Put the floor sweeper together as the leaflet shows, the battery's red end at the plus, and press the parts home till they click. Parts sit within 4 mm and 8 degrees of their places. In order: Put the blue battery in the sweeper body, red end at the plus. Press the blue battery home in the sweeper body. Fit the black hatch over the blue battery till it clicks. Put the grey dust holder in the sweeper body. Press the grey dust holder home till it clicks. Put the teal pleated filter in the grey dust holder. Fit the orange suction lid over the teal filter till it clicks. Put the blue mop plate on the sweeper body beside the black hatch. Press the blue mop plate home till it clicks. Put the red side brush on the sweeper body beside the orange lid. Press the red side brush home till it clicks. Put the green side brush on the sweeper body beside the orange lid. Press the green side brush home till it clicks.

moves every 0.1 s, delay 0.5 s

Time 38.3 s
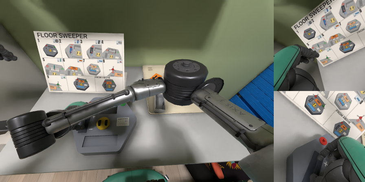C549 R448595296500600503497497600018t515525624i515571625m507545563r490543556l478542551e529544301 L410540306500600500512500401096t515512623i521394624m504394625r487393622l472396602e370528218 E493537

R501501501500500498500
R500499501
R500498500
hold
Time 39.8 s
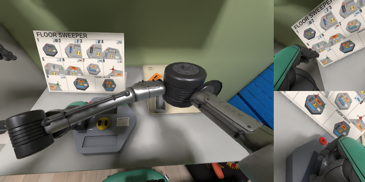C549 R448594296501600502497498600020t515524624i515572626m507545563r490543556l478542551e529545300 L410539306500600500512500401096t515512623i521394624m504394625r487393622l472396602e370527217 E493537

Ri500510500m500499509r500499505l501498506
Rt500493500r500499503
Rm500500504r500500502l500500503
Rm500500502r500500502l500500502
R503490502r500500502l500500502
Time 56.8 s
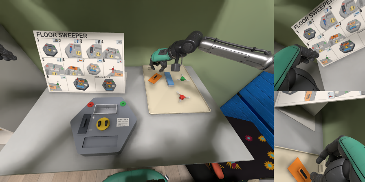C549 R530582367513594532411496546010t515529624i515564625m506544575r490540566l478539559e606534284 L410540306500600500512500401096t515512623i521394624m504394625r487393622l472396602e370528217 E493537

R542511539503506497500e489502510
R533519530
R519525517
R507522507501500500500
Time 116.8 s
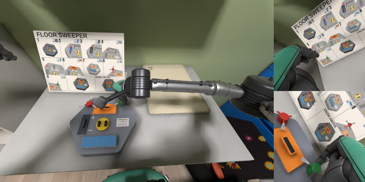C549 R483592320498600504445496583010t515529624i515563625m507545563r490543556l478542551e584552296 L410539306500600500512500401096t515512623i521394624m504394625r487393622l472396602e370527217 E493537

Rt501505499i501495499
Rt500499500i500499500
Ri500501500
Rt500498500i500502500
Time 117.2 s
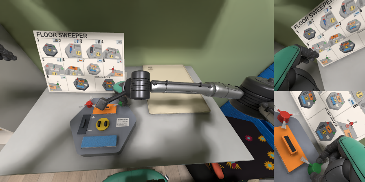C549 R483593320498600504445496583010t515529624i515563625m507545563r490543556l478542551e584552295 L410539306500600500512500401096t515512623i521394624m504394625r487393622l472396602e370527217 E493537

Rt500498500i500502500
Rt500498500i500503500
Ri500503500m500500501r500499501l500500501
Ri500503500m500499505r500498504l500499503
Rm500498507r500499503l501497504
Rm500498508r500499507l501498505
R500495500m499500506r500499505l500499503
R500487500t500499500m500500502r500500504l500500502
R500485499m500500502r500500502l500500502
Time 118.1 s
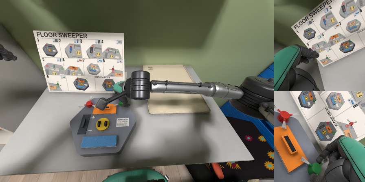C549 R483593320498600504445496583016t515525624i515567625m507545563r490542556l478542551e584552295 L410539306500600500512500401096t515512623i521394624m504394625r487393622l472396602e370527217 E493537

R500491499m500500502r500500502
Rl500500502
R500499500l500500502
hold
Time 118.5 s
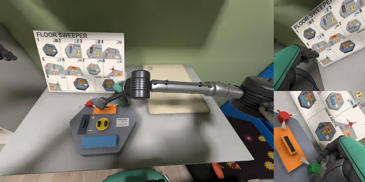C549 R483591320498600504445496583016t515525624i515569625m506543572r490541564l478539556e584552296 L410539306500600500512500401096t515512623i521394624m504394625r487393622l472396602e370527217 E493537

R500500500499500499500t500504501i499495500
R501501500497500499500
R501501501496500499500t500504500i500495500
R501501501t500506500i501494500
R500501500i501494500
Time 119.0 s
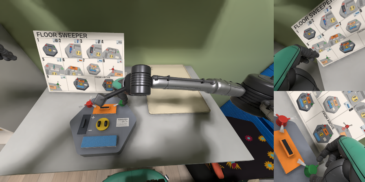C549 R483588320498600504445496583017t515524624i515569625m506543574r490541565l478539559e584551296 L410539306500600500512500401096t515512623i521394624m504394625r487393622l472396602e370527217 E493537

Rt500504500i501494500
Rt500505500i500494500
R500500500t500505500i500494500
R500501500t500505500i501494500
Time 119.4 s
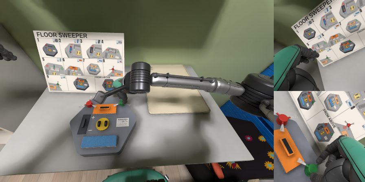C549 R484589320500600500445500584010t515528625i515564626m506543574r490541566l478539559e583551296 L410539306500600500512500401096t515512623i521394624m504394625r487393622l472396602e370527217 E493537

Rt500505500i501495500
Rt500505499
Rt500506500
R500502500t500505498i500494498
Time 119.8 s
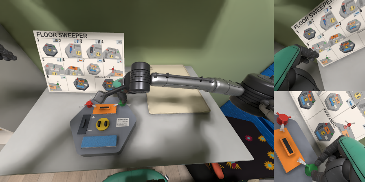C549 R484589320500600500445500584001t515534625i516557626m506543574r490541566l478539559e583551296 L410539306500600500512500401096t515512623i521394624m504394625r487393622l472396602e370527217 E493537

R500505500t501508497i502489496m500500497r500500498l501501498
R501508500t500504498i501494498r500500497
R501510500t501506498i501493498m500500497l501500497
R501513500t501510497i501489496m500500497r500500497l500500498
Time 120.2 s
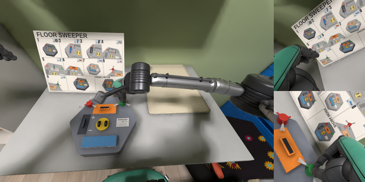C549 R484590320500600500445500584000t515539625i517552626m506543574r490541566l478539559e583551296 L410539306500600500512500401096t515512623i521394624m504394625r487393622l472396602e370527217 E493537

R501516500t502511496i502488495m500500497r500500497l500500498
R501517500m500500497l500500498
Rm500500497r500500497l501501498
Rm500500497l501501498
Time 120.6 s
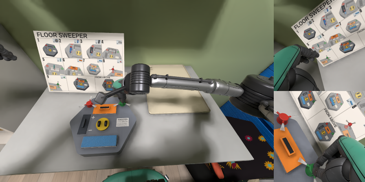C549 R483590320499600501445499583000t515540624i517551625m506543571r490541563l479540558e583551296 L410539306500600500512500401096t515512623i521394624m504394625r487393622l472396602e370528218 E493537

Rm500500497r500501497l500501498
Rm500500497l500500498
R501509500t501507498i501492497m500500499l500500499
R501496500t501492501i499508501m500500504r500499502l500500502e499493502
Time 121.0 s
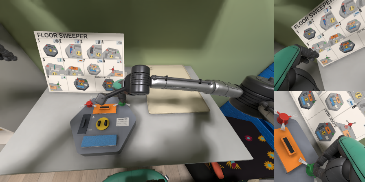C549 R483591321499600501445498583000t514541624i517551625m506543568r490541560l479540555e583552297 L410539306500600500512500401096t515512623i521394624m504394625r487393622l472396602e370528218 E493537

R504480501t501475501i498527501m500500506r500499504l500499506
R509465504t500470500i498530500m500500506r500499508l500499504
R522463509t500476500i499526499
R538470517m500500502l500500502
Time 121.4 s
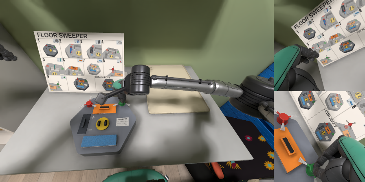C549 R483591320498600501445498583000t514541624i517551625m506543564r491541557l479541552e583552297 L410539306500600500512500401096t515512623i521394624m504394625r487393622l472396602e370528218 E493537

R550478524m500500504
R555484527
R555488527l500500501e539487471
R553490526
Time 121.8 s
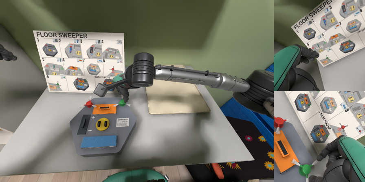C549 R486582321500600500445500583028t515517625i515576626m506543570r491540563l479540557e585548296 L410540306500600500512500401096t515512623i521394624m504394625r487393622l472396602e370527217 E493537

R546491522
R536493517
R523496511
R511498506
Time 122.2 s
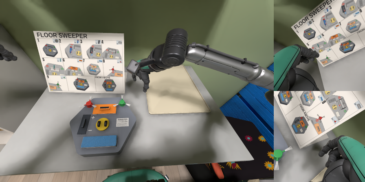C549 R506574330499600500445499583039t515509625i515584625m506543574r491540566l478540559e599543289 L410540306500600500512500401096t515512623i521394624m504394625r487393622l472396602e370528217 E493537

hold
hold
hold
hold
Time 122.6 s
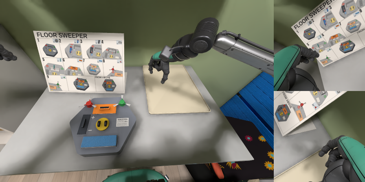C549 R524570339499600500445499584040t515509625i515584625m506543574r491540566l478540559e611539277 L410539306500600500512500401096t515512623i521394624m504394625r487393622l472396602e370528217 E493537

hold
hold
hold
hold
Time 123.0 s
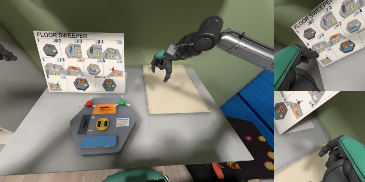C549 R525570340500600500445499583040t515509625i515584625m506543574r491540566l478540559e611539277 L410540306500600500512500401096t515512623i521394624m504394625r487393622l472396602e370527217 E493537

hold
hold
hold
hold
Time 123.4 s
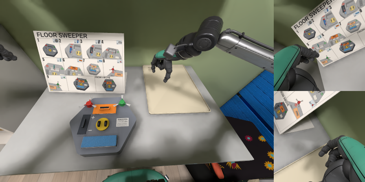C549 R525570339500600500445500584040t515509625i515584625m506543574r491540566l478540559e611539277 L410540306500600500512500401096t515512623i521394624m504394625r487393622l472396602e370527217 E493537

hold
hold
hold
hold
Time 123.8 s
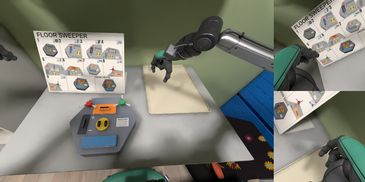C549 R525570339500600500445500584040t515509625i515584625m506543574r491540566l478540559e611539277 L410540306500600500512500401096t515512623i521394624m504394625r487393622l472396602e370527217 E493537

done
